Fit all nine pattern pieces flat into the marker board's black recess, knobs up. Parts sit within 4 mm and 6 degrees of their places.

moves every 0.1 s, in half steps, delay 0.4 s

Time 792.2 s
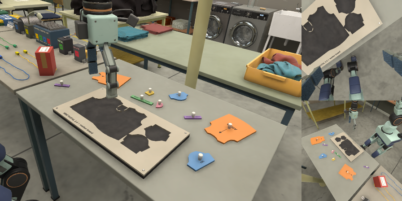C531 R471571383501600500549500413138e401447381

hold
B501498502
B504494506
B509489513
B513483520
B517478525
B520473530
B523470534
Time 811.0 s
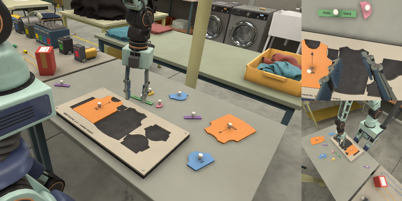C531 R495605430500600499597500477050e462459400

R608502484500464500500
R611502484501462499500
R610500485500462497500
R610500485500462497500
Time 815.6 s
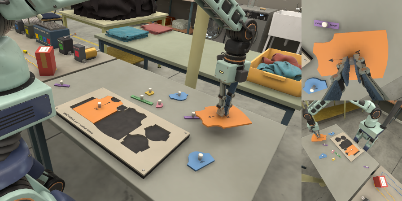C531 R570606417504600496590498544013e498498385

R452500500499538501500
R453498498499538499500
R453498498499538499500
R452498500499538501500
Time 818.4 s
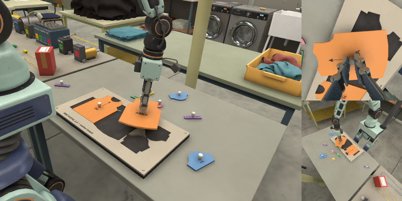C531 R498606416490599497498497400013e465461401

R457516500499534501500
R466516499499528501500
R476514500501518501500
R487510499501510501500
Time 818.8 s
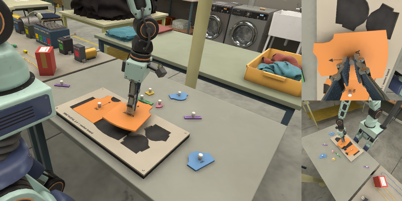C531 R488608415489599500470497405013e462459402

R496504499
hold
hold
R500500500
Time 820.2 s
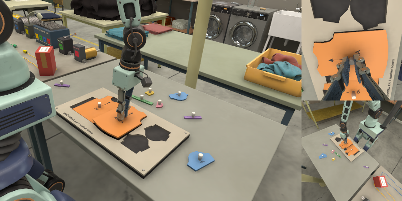C531 R482615415488599502453496412013e464462404

R500502500501500496500
R500506500501500493500
R500508500501500490500
R499508501501500490500
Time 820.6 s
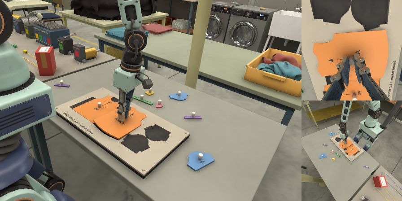C531 R482616415488599502453496412013e465463404

hold
R500502500499500499500
hold
hold
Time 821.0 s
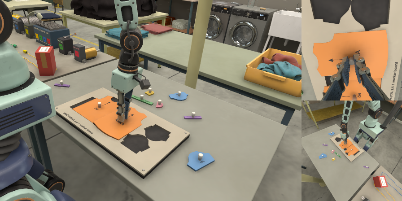C531 R482617415493600503452499412013e465463404

R500502500500500500510
hold
hold
hold
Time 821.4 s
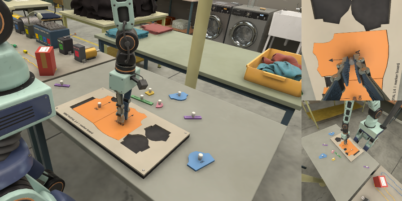C531 R482618415496600502452500412013e465463404

hold
hold
R499490499
R501480499500498500527
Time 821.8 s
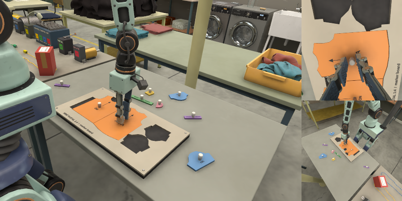C531 R482618415496600503452500412023e465463404

R508466494500494500500
R518458489500490500500
R533466478500480500500
R547480472499472499500
R558492466499466499500
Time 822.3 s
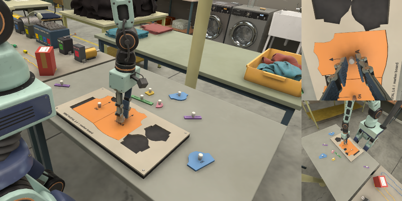C531 R482616415496600502453500412023e463461404

R560498463499464499500
R562500461499464499500
R563500463501462499500
R563500463501462499500
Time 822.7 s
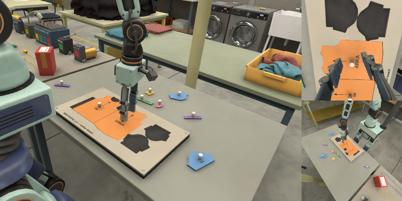C531 R489609411497600502465500406050e461457399

R562500461500464497500
R563500463500464497500
R562500461500462497500
R563500463500462497500
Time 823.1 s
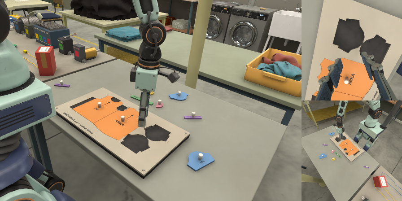C531 R502609402497600501493500400050e468459393

R563500463500464497500
R563502463501464499500
R562504461501464499500
R562510461500462497500
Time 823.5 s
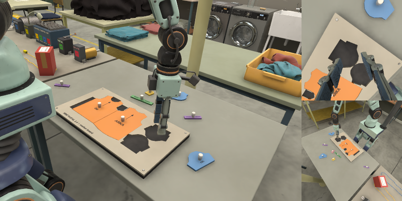C531 R516609394498600500521500402050e474462385

R562514464500462497500
R560516466501464499500
R555518466501468499500
R542518474501476499500
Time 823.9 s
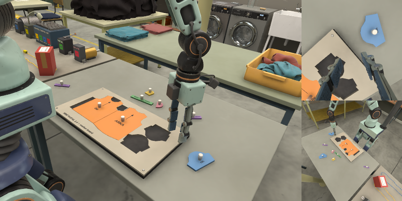C531 R529609386499600500547501412050e481467377

R529514483500482497500
R515510492
R505506497
R501502499500500500500
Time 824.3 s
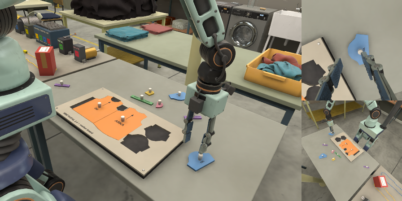C531 R542613378500600500569500428050e488474369

hold
hold
hold
R499518499500500500476
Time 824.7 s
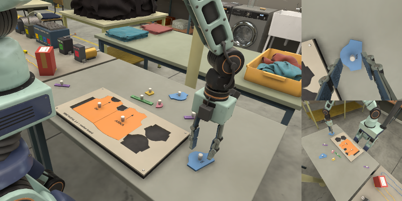C531 R546615375501600500575500433050e490477367

R499532499
R499532499
R500520500
R500510500
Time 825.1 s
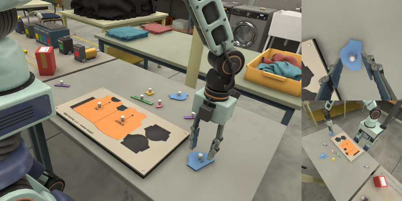C531 R546615375501600500575500434050e490477367

hold
hold
R500500500499500499474
hold
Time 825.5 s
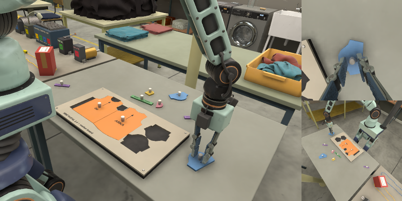C531 R546621375500600500575500434026e493481367

R500500500500500500500
hold
hold
hold
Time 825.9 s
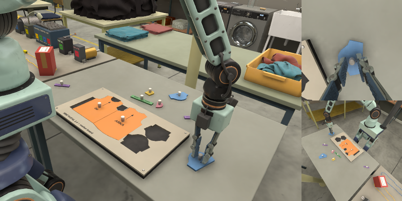C531 R546621375501600500575499434020e493481367

hold
hold
R500488500
R499474501
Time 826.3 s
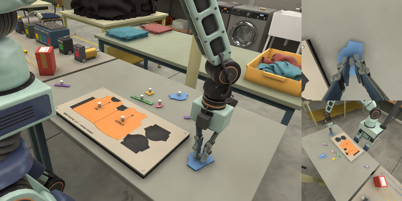C531 R546621375501600500575499434012e493481367

R492454503500506500500
R482442505500514500500
R469444507499522499500
R458458511497530500500
R451476515494536500500
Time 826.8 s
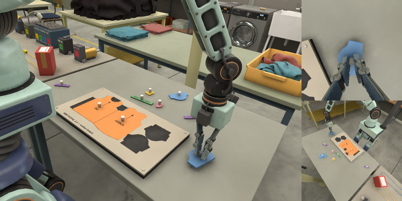C531 R546617375501600500574499433012e492479367

R448492516494540500500
R448500516497540500500
R448500513497538500500
R450500514496538502500
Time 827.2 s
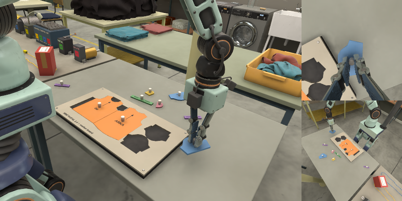C531 R539607377502600499561498421012e484469370

R448500516496540502500
R448500516496540502500
R448500516496538502500
R448502516496538502500
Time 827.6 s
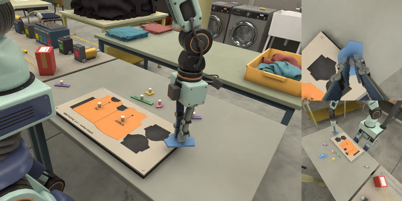C531 R527606380501600496535495406012e478464378

R448504516496538502500
R447508514496538502500
R447514514496540502500
R450518514496538502500
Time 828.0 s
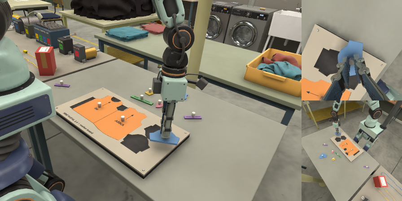C531 R516607384499600493506493400012e473461386

R453520514497536503500
R462520509499528501500
R472516507499520501500
R486512506
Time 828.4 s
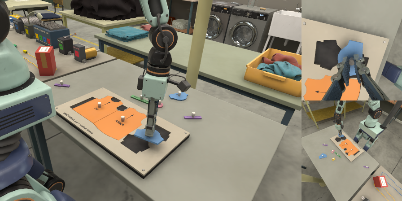C531 R505609387496599491477490403012e469460393

R495508503500504500500
hold
hold
hold
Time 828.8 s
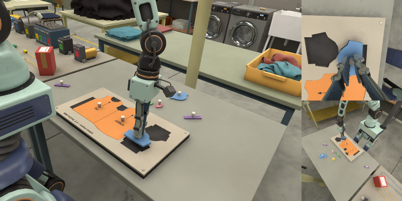C531 R497613389493599490459488409012e469462398

R500506500
R501514499
R501514499
R500510500
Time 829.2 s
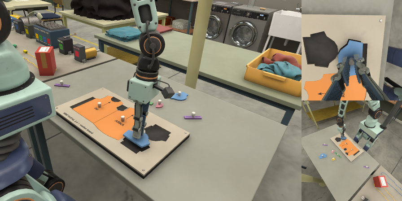C531 R497614389493599491458489410012e469463398

R501504501
R503502503
hold
hold
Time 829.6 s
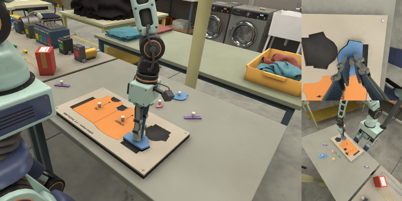C531 R497616389493599491458488410012e471464398

R500502500505500497500
R500506500508500494500
R499506499512500489500
R499506499512500489500
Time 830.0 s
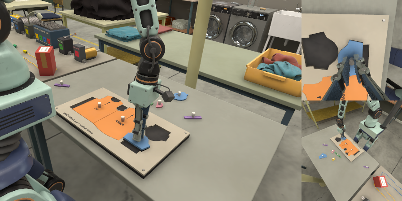C531 R497617389493599491458488410012e471465399

R499504499508500494500
hold
R500502500500500500500
hold
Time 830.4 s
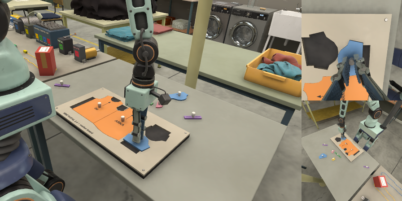C531 R497618389499600497458497409012e473464392

R500500500
hold
R500500500500500500510
hold
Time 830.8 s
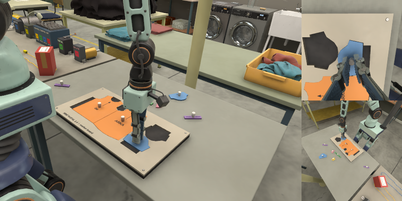C531 R497618389501600500458500409012e475463388

hold
hold
hold
hold
R500492500
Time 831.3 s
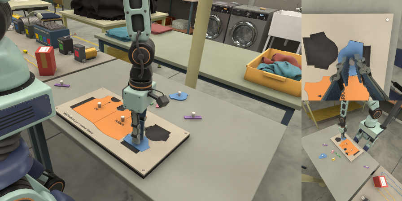C531 R497618389501600500458500409020e475463387

R500480503500500500528
R499462513
R499450528500498500500
R499450552500496500500
R501460576500496500500
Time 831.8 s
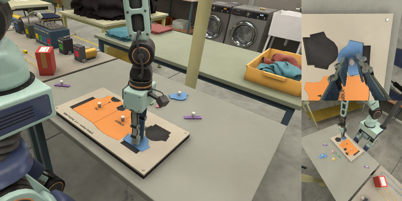C531 R497618389501600500458500409022e474463387

R501478592500496500500
R503492602500494500500
R501500603500494500500
R502500606500494500500
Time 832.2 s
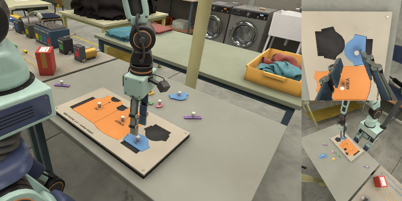C531 R497608395501600500459501409050e464456391

R501500603500494500500
R501500603501494501500
R500502605501494501500
R500504602501494499500
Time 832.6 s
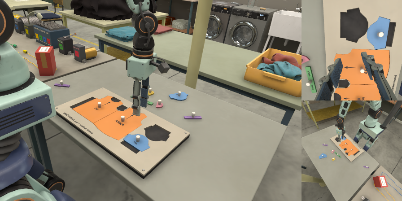C531 R497605416501600500463500407050e458457404

R500516599501494499500
R501528592503494500500
R502536569
R503538548
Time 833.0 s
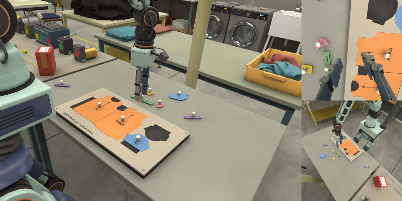C531 R497605439500600500467500406050e454463415

R500530524501498499500
R500520508
hold
R500502500
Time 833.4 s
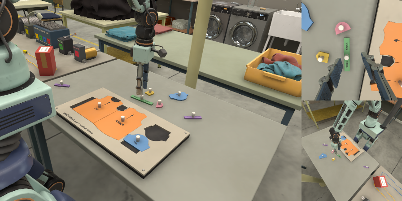C531 R497610458500600500471500404050e453472426

hold
hold
R501518499500500500476
R503532497
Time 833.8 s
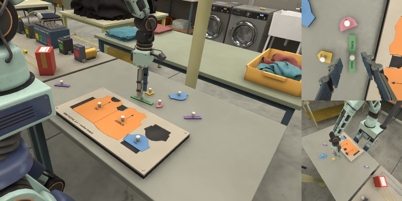C531 R498615461501600500471500404050e454476429

R503532497
R501520499
R499510499
hold
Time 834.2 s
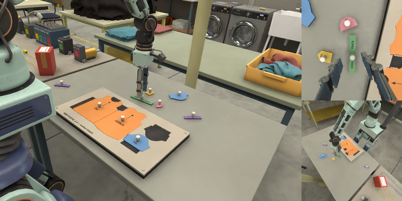C531 R497616461501600500471501404050e455476429

hold
R500500500501500501474
hold
hold
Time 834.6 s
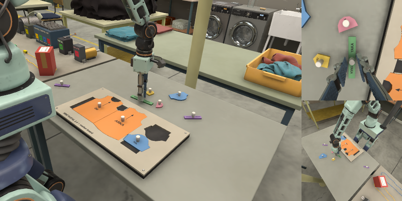C531 R498621461501600500471501404026e456480430

hold
hold
hold
hold
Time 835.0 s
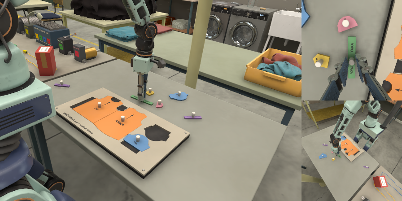C531 R498621461500600501471501404016e457480430

hold
R500490500
R500478500
R493458499499496499500
R484446497497490500500
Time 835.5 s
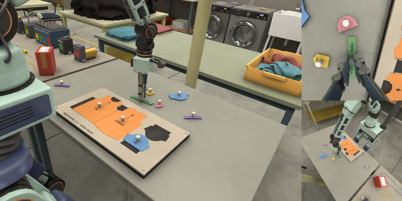C531 R498621461500600501471501404012e457480430

R473444492497480500500
R463454488497472503500
R454472486496468502500
R450490484496466502500
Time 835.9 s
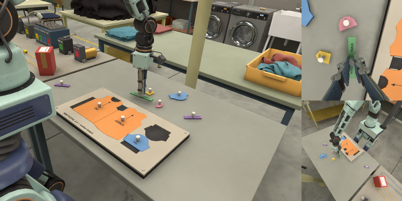C531 R497615461501600501474501404012e455476428

R445498486496464502500
R447500485496462502500
R447500485497462500500
R447500485497464500500
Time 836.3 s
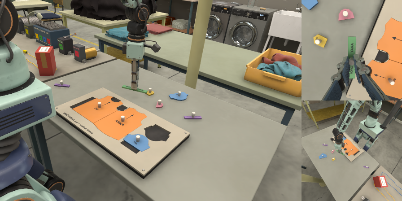C531 R488607458500600499494499400012e449467424

R447500485496464499500
R447500485494464500500
R448500486496464502500
R448498486497464500500
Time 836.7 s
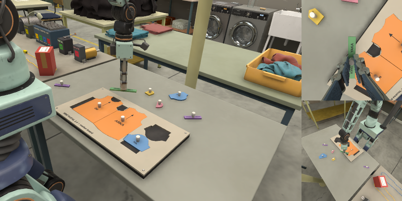C531 R476607455501600496522496403012e445463422

R448500483496464499500
R447500485496464499500
R447504485497464500500
R447506485499464499500
